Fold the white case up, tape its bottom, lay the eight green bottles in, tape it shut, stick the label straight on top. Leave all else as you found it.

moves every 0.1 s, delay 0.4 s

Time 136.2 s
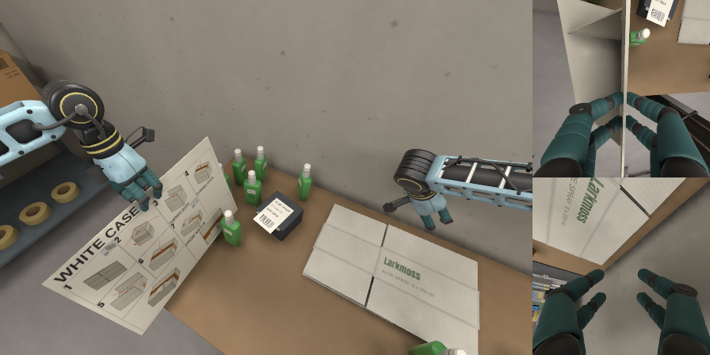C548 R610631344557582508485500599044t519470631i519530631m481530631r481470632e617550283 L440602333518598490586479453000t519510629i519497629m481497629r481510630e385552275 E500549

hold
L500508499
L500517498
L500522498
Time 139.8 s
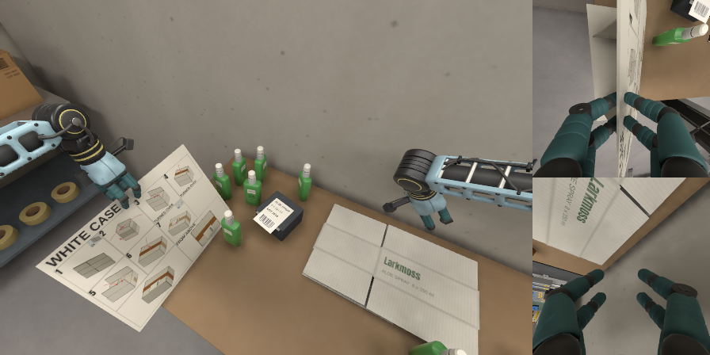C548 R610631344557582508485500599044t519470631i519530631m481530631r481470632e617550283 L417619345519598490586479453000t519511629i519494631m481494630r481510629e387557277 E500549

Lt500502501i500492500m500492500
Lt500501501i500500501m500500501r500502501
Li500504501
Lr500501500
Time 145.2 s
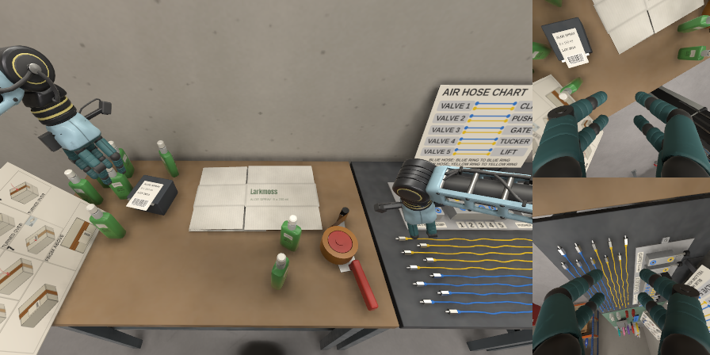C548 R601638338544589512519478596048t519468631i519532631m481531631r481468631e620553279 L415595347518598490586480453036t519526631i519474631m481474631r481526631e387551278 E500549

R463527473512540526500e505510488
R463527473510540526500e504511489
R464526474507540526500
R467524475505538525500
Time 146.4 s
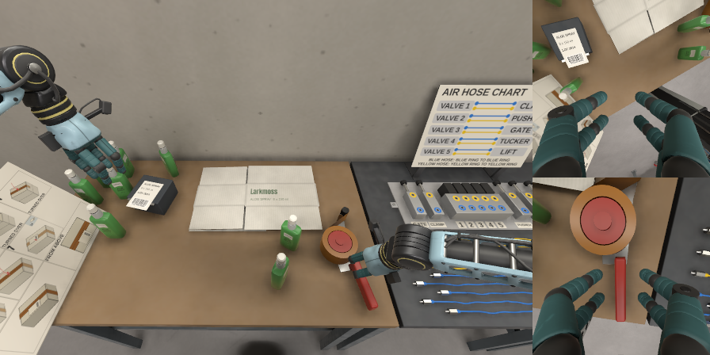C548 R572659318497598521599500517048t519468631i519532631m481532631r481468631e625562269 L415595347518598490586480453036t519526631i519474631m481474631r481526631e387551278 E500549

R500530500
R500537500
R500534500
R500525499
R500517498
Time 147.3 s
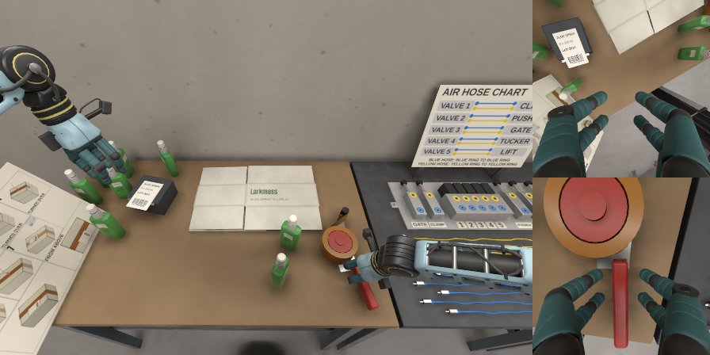C548 R571673319497598520599500517048t519468631i519532631m481532631r481468631e620569273 L415595347518598490586480453036t519526631i519474631m481474631r481526631e387551278 E500549

hold
hold
R501499500
hold
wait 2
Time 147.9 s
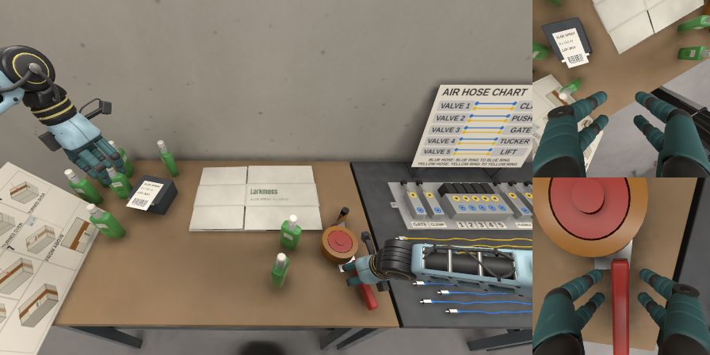C548 R571674319497598521599500517048t519468631i519532631m481532631r481468631e620570274 L415595347518598490586480453036t519526631i519474631m481474631r481526631e387551278 E500549

Rt500506500i500494500m500494500r500506500
Rt500512500i500488500m500488500r500512500
Rt500512500i500488500m500488500r500512500
Rt500512500i500488500m500488500r500512500
Rt500505500i500494500m500494500r500506500
Rt500505498i500492497m500492497r500508497
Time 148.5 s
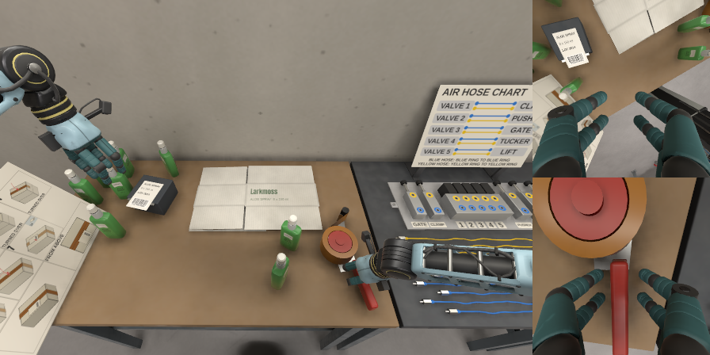C548 R572674319497598521599500517037t519474631i519527631m481527631r481473631e620569274 L415595347518598490586480453036t519526631i519474631m481474631r481526631e387551278 E500549

Rt500512494i500481491m500480491r500519491
Rt500519490i500471484m500470483r500529484
Rm500472484r500527485
hold
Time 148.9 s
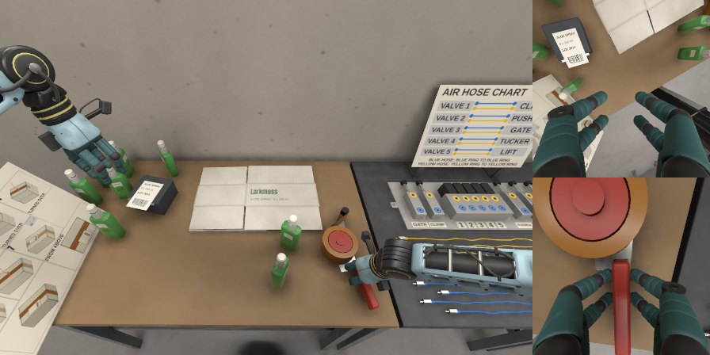C548 R572674319497598521599500517019t519482631i519518631m481518631r481483631e620569274 L415595347518598490586480453036t519526631i519474631m481474631r481526631e387551278 E500549

Ri500474486m500473485
R500499499t500517492
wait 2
R500495499e500496502
R500490499e502492501
R500480499
R500470499
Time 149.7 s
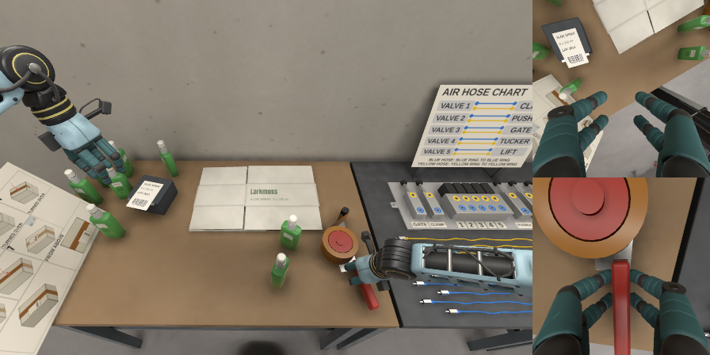C548 R572674319497598521599500517016t519484629i519516630m481516630r481484630e620570274 L415595347518598490586480453036t519526631i519474631m481474631r481526631e387551278 E500549

R500458499
R500450498
R499460499
hold
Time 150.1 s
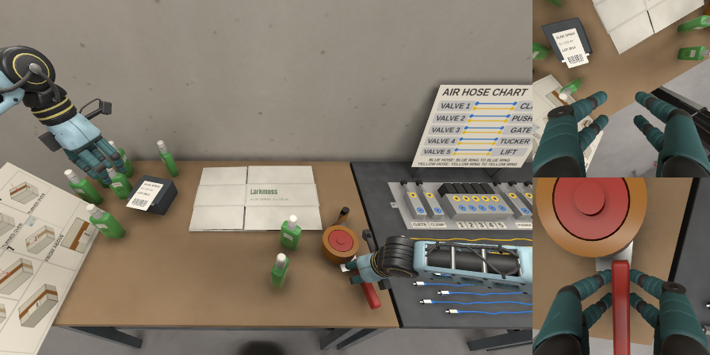C548 R572669319497598520599500517016t519484630i519516630m481516630r481484630e621566273 L415596347518598490586480453036t519526631i519474631m481474631r481526631e387551277 E500549

hold
hold
hold
B500499499
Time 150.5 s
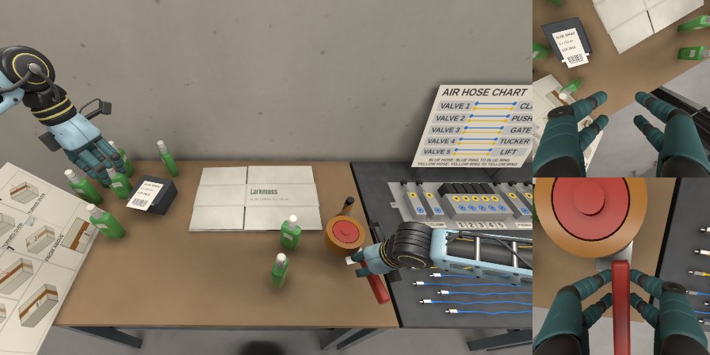C548 R572656319497598520599500517016t519484630i519516630m481516629r481484629e625561269 L415595347518598490586480453036t519526631i519474631m481474631r481526631e387551278 E500549

B500491491
B499478478
B499467467
R508501499 B499466466
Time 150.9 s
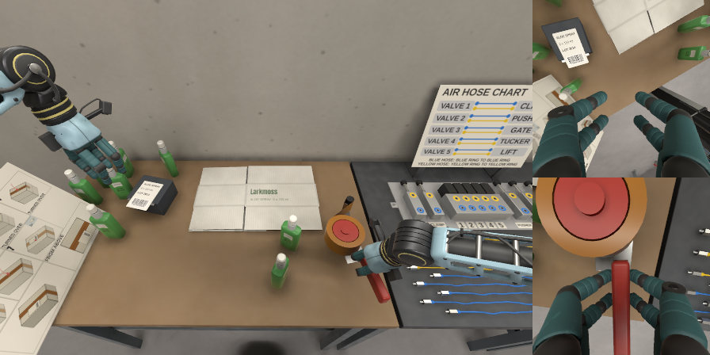C548 R572656319497598520599500517016t519484630i519516630m481516629r481484629e625561268 L415596347518598490586480453036t519526631i519474631m481474631r481526631e387551277 E500549

B500475475
hold
hold
hold
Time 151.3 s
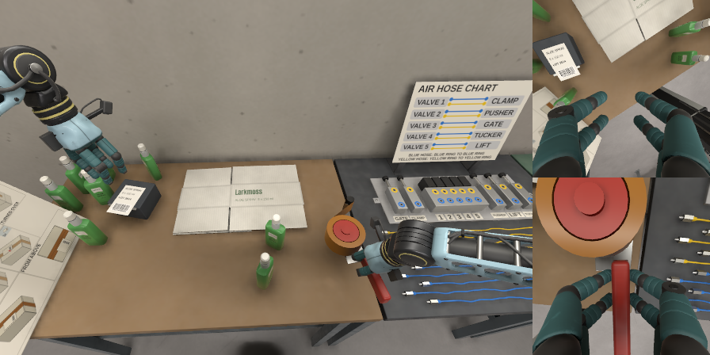C548 R573656319497598520599500517016t519484630i519516630m481516629r481484629e626561268 L416595347518598490586480453036t519526631i519474631m481474631r481526631e388550278 E500549

hold
R503499499502500501500
R509501499
hold
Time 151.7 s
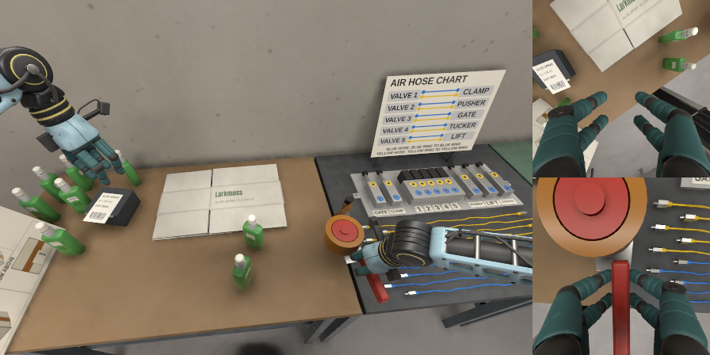C548 R570656319497598520599499517016t519484630i519516630m481516629r481484629e624562269 L413596347518598490586479453036t519526631i519474631m481474631r481526631e386551277 E500549

hold
hold
hold
R493499492500487500500
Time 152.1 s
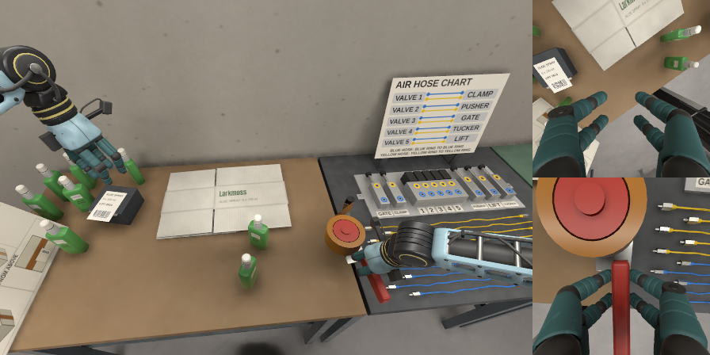C548 R571657319497598520599500517016t519484630i519516630m481516629r481484629e624561268 L415595347518598490586480453036t519526631i519474631m481474631r481526631e386551278 E500549

R490501486500473500500
R486503480500463500500
R484503478500460500500
R483503477501460501500
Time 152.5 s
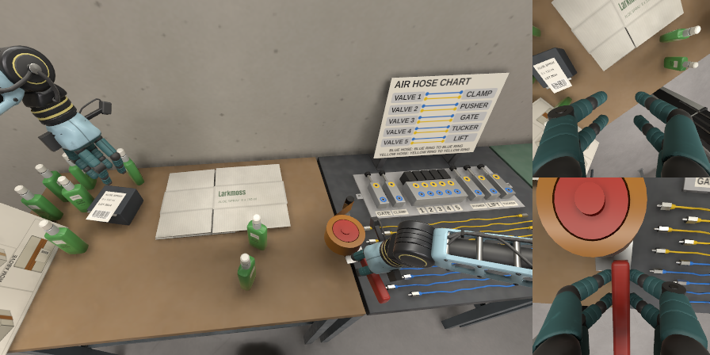C548 R572656318496598520598500520016t519484629i519516630m481516629r481484629e626561268 L415596347518598490586480453036t519526631i519474631m481474631r481526631e388551278 E500549

R482502478501460502500
R483502478502460502500e498498503
R485505480502462503500
R490517486502473503500
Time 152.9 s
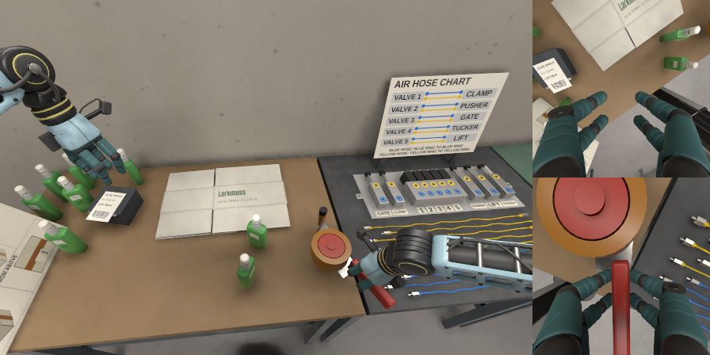C548 R565658311489598515579499561016t519484630i519516630m481516629r481484629e625562268 L415595347518598490586480453036t519526631i519474631m481474631r481526631e386551278 E500549

R495529492
R499535496
R500531498
R500523499
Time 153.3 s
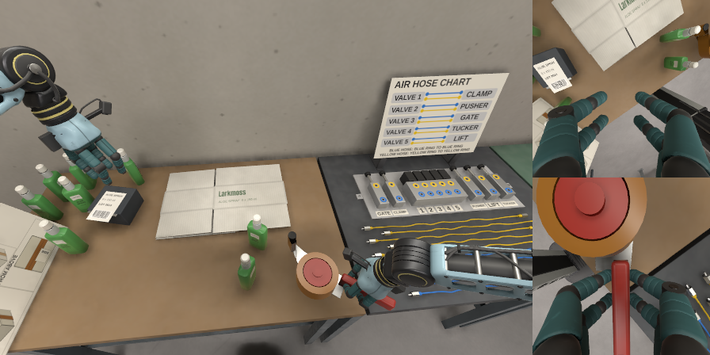C548 R560661305481598510545499589016t519484630i519516630m481516629r481484629e625562269 L415596347518598490586480453036t519526631i519474631m481474631r481526631e387551278 E500549

R500515498i500473485m500474486r500526486
R500508498
R500504498
hold
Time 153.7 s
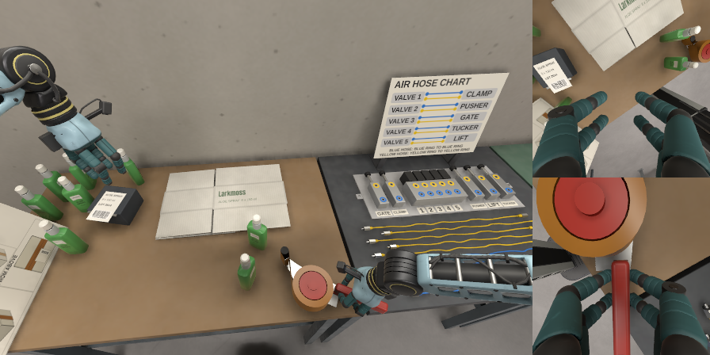C548 R560672304480598510542500591016t519484630i519516630m481516629r481484629e621567273 L415596347518598490586480453036t519526631i519474631m481474631r481526631e387551278 E500549

hold
R501500499500500500500
hold
hold
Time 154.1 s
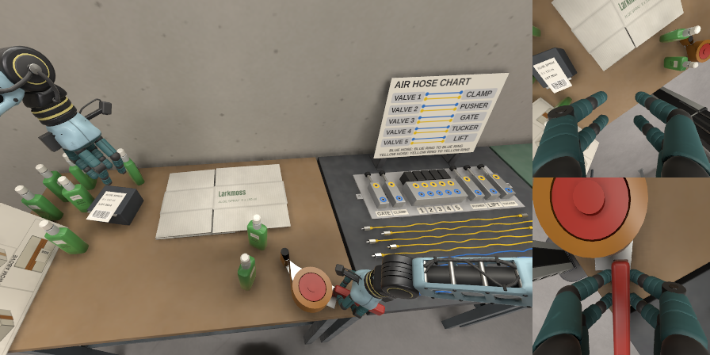C548 R560675304480597510543499591016t519484629i519516630m481516629r481484629e621568274 L415596347518598490586480453036t519526631i519474631m481474631r481526631e387551278 E500549

R500500499499500499500t500509497i500486494m500486495r500514495 L504509490500501501500t500512500i500488500m500488500r500512500
Rt500499500i500499500m500499500r500499500 L508519481500502502500
R500500499500500500500t500498500i500502500m500502500r500498500 L511527474499503504500
Rt500496500i500504500m500504500r500496500 L511529472499504505500
R500499499t500492500i500509500m500508500r500492500 L511529473499505506500
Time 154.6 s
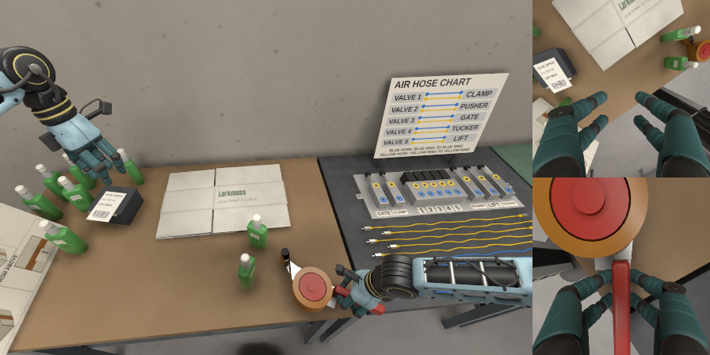C548 R560675304480597510543500590016t519484629i519516630m481516629r481484629e621568274 L415596347518598490586480453037t519526631i519473631m481474631r481526631e387551277 E500549

R501496499t500492501i500511501m500510501r500491501 L512529473499506506500
R501486499i500507501m500507501 L512529473498506506500
R500476499t500497501 L512528473498506506500
R499463499i500501500 L511528472498505506500
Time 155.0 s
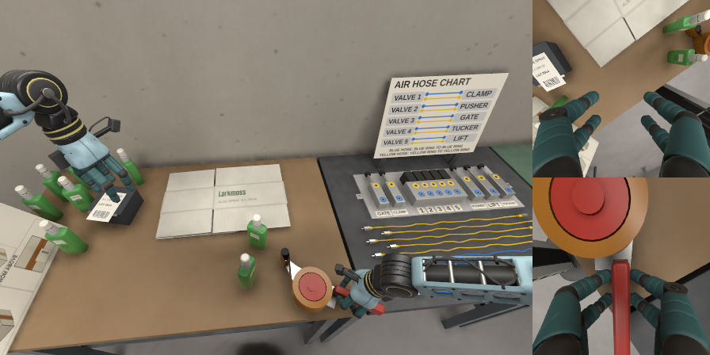C548 R560675304480598509543500590023t519480630i519519630m481519630r481480630e620569274 L418605339513599489585484450059t519537631i519463631m481463631r481537631e384553272 E500549

R500457498500497499500e511479488 L511529472498505506500
R499463497501485496500m500501500 L511529473498505506500
R499476494502470493500 L512529473498505506500
R498487493502459491500 L512529473498506506500
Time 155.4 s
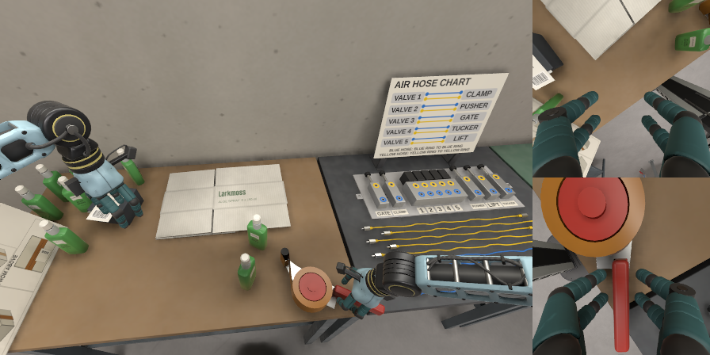C548 R560671304480598510543500590038t519473631i519527631m481527631r481473631e622567272 L421614331505599487582489445059t519538631i519462631m481462631r481537631e383555270 E500549

R498491492502454491500 L511529473498506506500
R498491492501453492500 L511529473498505505500
R498490491500453492500 L511529473498505505500
R498490491500453493500 L512529473498505505500
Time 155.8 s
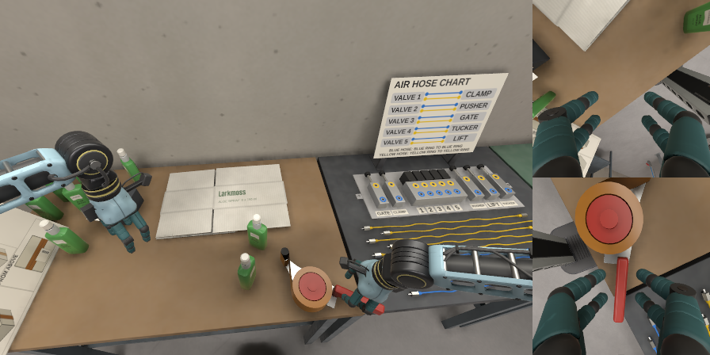C548 R560658304483598508523496597039t519472631i519528631m481528631r481473631e624560271 L426625321496599485579494439059t519538631i519462631m481462631r481537631e383558269 E500549

R498490490499453493500 L512529473498505505500
R498491491498453494500 L511529473499504504500
R498490491497454494500e493502510 L511529473499503503500
R498490491496454495500 L510529472
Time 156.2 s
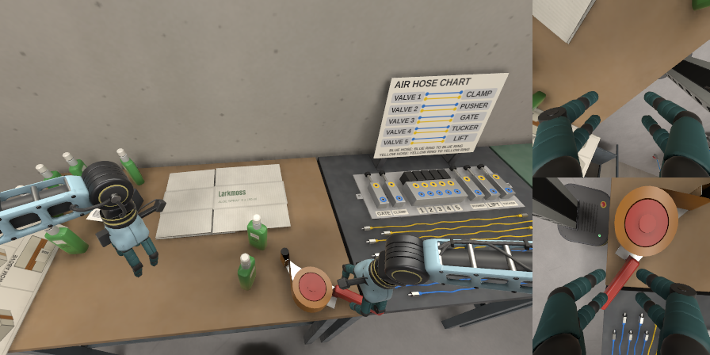C548 R559655301490599502474495596039t519472631i519528631m481528631r481473631e623559273 L429634313489598483576497435059t519538631i519462631m481462631r481537631e383560269 E500549

R498490490495453496500 L511529472e504510503
R498490491494453497500 L511529473
R498491491493453497500 L511529473
R498490492492454497500 L511529473
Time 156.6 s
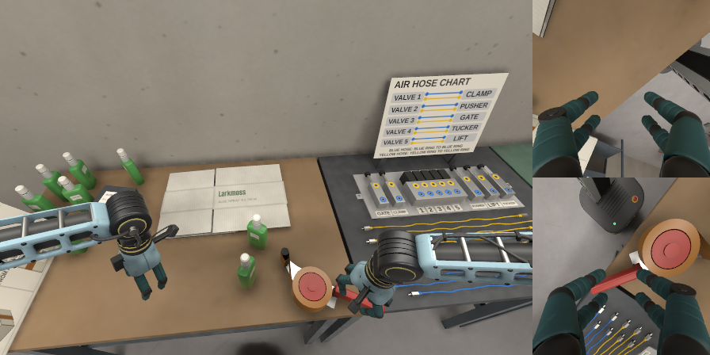C548 R559652298497600497426500567039t519472631i519528631m481528631r481473631e621558276 L432645304482597482572500431059t519538631i519462631m481462631r481537631e385564271 E500549

R497491491491454498500 L510527474
R497491491491454499500e488492517 L507519481
R498491491490454500500e488491516
R498491491489454500500e489490516
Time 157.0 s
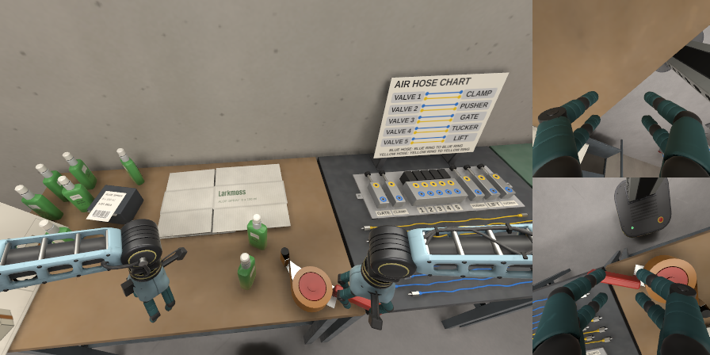C548 R558648295506599491401507510039t519472631i519528631m481528631r481473631e619557281 L437656294482596481572500431059t519538631i519462631m481462631r481537631e387569272 E500549

R498491492489457501500e488493514
R499494494492469501500
hold
hold
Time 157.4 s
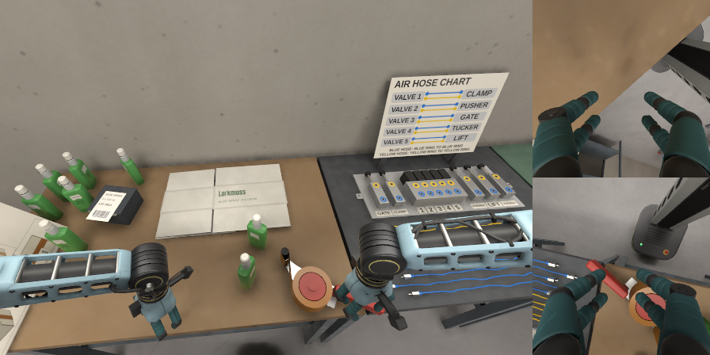C548 R558645292513598486408507462039t519472631i519528631m481528631r481473631e616555285 L439662288482597481572500431059t519538631i519462631m481462631r481537631e388572272 E500549

hold
hold
B503501501
B512505503
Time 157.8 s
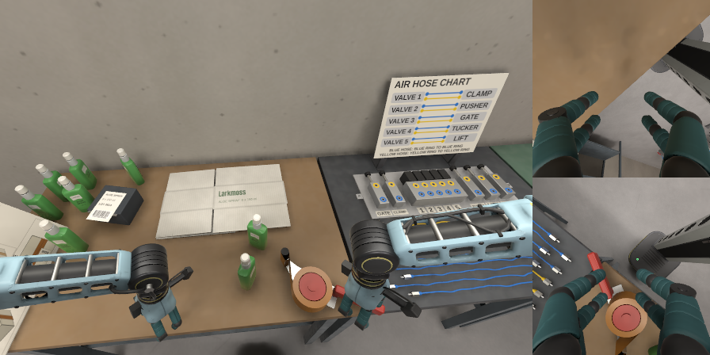C548 R557643290518597482431500428039t519472631i519528631m481528631r481472631e613553288 L439663288482597481572500431059t519538631i519462631m481462631r481537631e388572272 E500549

B525512507
B537518511
R496501506499500499500 B546522513
B549523514
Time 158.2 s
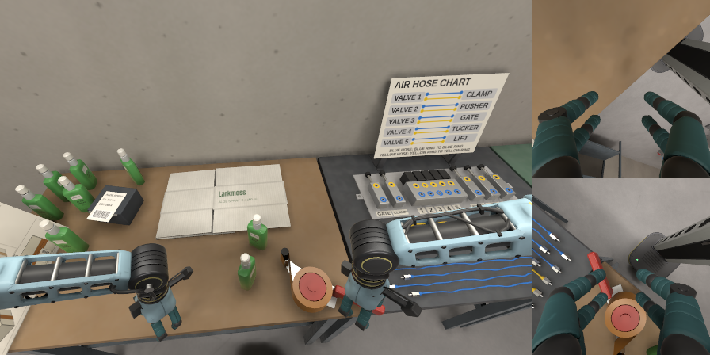C548 R557643291518597483430500428039t519472631i519528631m481528631r481472631e612553290 L439662289482597482572500431059t519538631i519462631m481462631r481537631e387572273 E500549

R499500502 B547522514
B541519512
B531515509
B517509505
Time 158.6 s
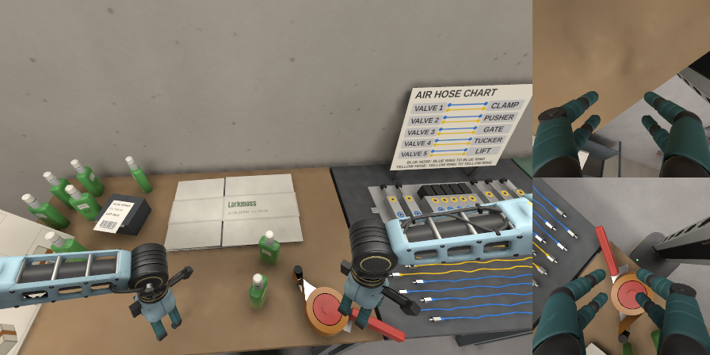C548 R557643291519597482430500428039t519472631i519528631m481528631r481472631e612553289 L439663288482597481572500431059t519538631i519462631m481462631r481537631e388572272 E500549

B508503502
B512501501
B524503502
B536505503
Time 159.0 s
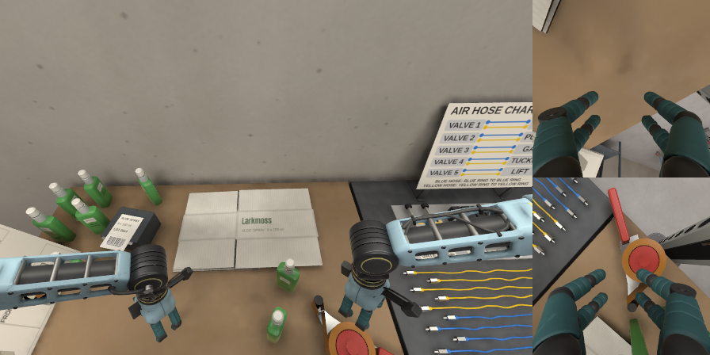C548 R558643289519596482430500428039t519472631i519528631m481528631r481472631e614553285 L439663287482597481572500431059t519538631i519462631m481462631r481537631e389572269 E500549

B545506504
B550507505
B549507505
B544506505
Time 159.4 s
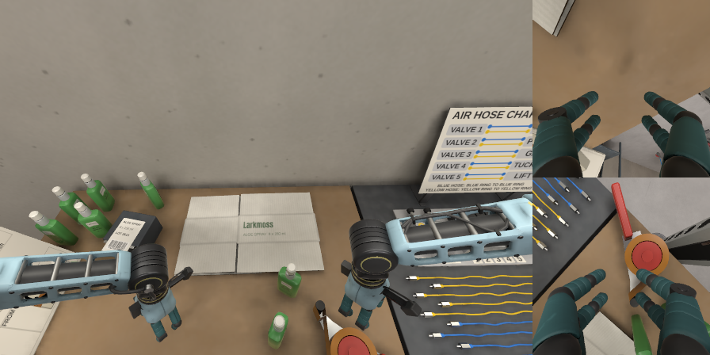C548 R557643292519597483430501428039t519472631i519528631m481528631r481472631e611553293 L439662290482597482572501431059t519538631i519462631m481462631r481537631e387572276 E500549

B536505504
B525504503
B512502501
hold
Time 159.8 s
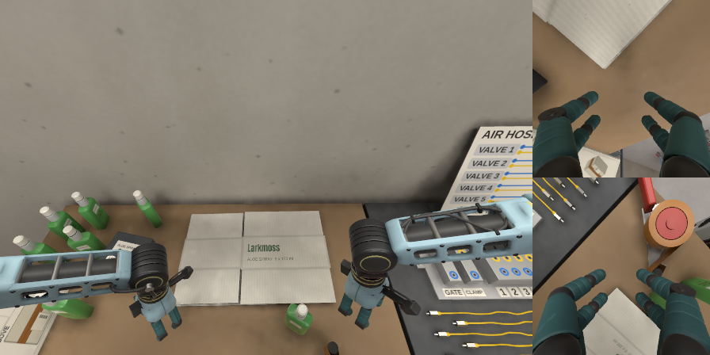C548 R558643289519596481430500428039t519472631i519528631m481528631r481472631e613553287 L439663287482597481572500431059t519538631i519462631m481462631r481537631e388572270 E500549

hold
hold
hold
hold
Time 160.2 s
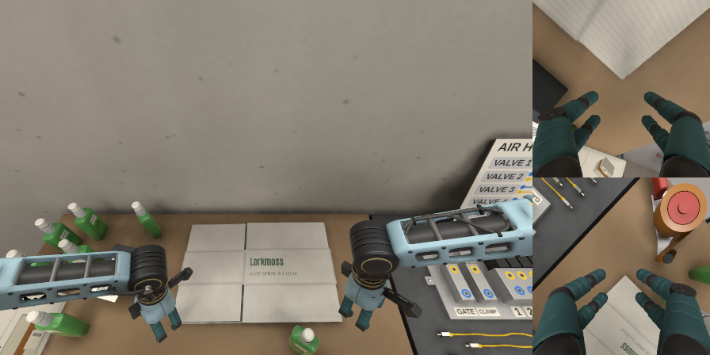C548 R557643289519596482430500428039t519472631i519528631m481528631r481472631e613553287 L439663287482597481572500431059t519538631i519462631m481462631r481537631e388572270 E500549

hold
hold
hold
hold
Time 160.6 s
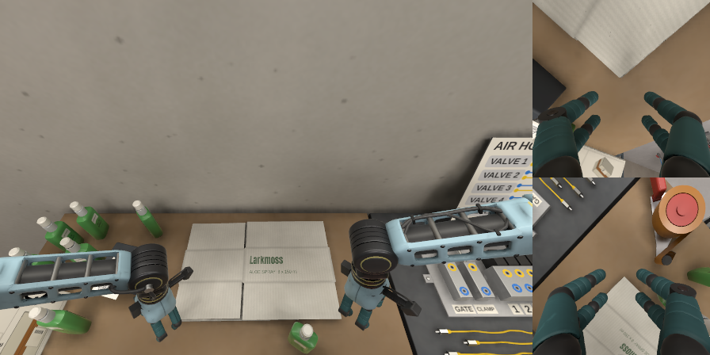C548 R557643291519597482430500428039t519472631i519528631m481528631r481472631e613553289 L439662288482597481572500431059t519538631i519462631m481462631r481537631e388572272 E500549

hold
hold
hold
R497518498t500490500i500510500m500510500r500489500e497518501 L500499500
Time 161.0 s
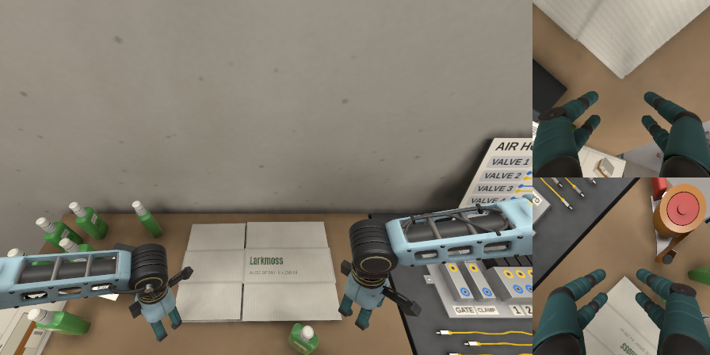C548 R557643290519596482430500428039t519472631i519528631m481528631r481472631e613553289 L439662288482597481572500431059t519538631i519462631m481462631r481537631e388572272 E500549

R495536496500501500500 L499498499500501500500
R495550494
R496553496i500504500 L500501499
R497553498 L501517500
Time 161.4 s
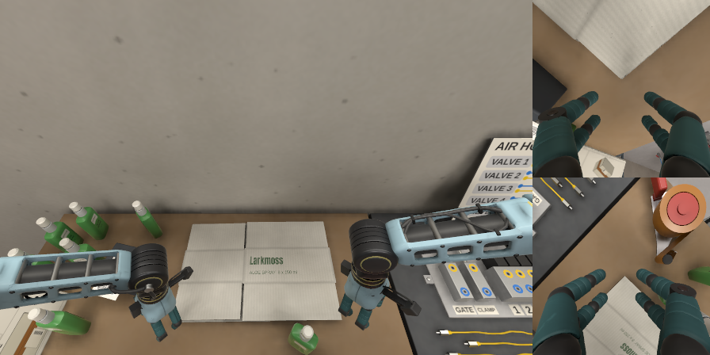C548 R557644290519597482430500428044t519470631i519529631m481530631r481470631e612554289 L439663288482597481572500431059t519538631i519462631m481462631r481537631e388572272 E500549

R498551500 L502533501
R498545500e489530498 L502540501
R498536500 L502535501
R498525501 L503523502
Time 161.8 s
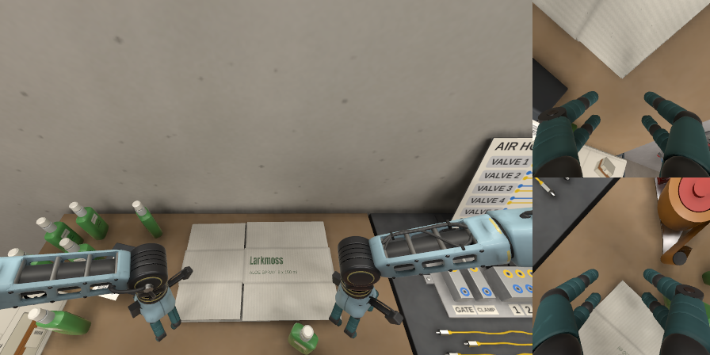C548 R556662290519596481430500429059t519463631i519537631m481537631r481462631e607565292 L439663288482597481571500430059t519538631i519462631m481462631r481537631e388572272 E500549

R496514503 L505513503
R494506505 L507506505
R495502507 L509502506
R508501507 L519500506
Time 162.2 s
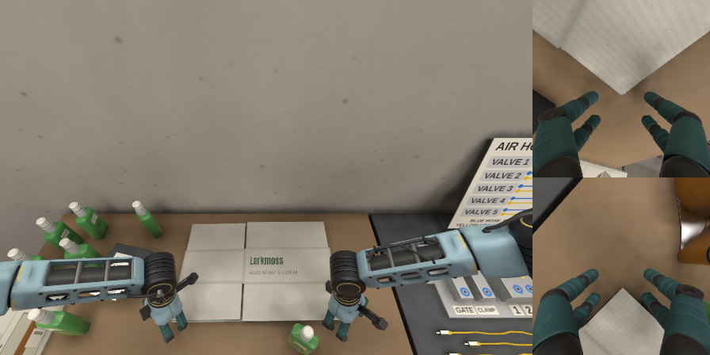C548 R555676290519596481430500429059t519462631i519537631m481538631r481462631e603574291 L439676289482596481571500430059t519538631i519462631m481462631r481537631e392578275 E500549

R524500507 L529500506
R536500507 L538500505t500501500
R540500507 L541500505
R541500507500499500500 L541500504500499500500
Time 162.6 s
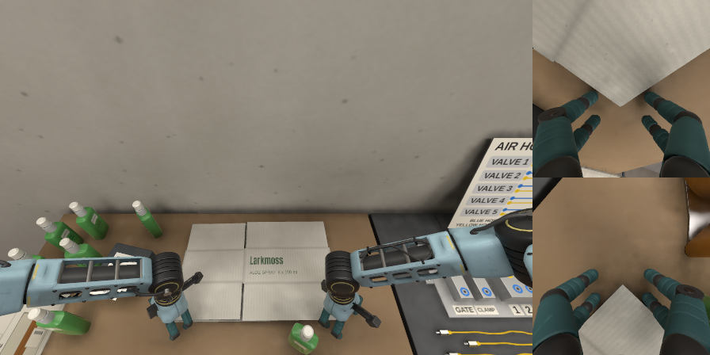C548 R554678292519596481430500429059t519462631i519537631m481538631r481462631e601575292 L443678291482597481571500430060t519537631i519462631m481462631r481537631e395580277 E500549

R538500506e521494481 L539500504i500501500
R527499503e516498484 L527500502
R514499500 L513499500
R508496496 L499496495i500502500
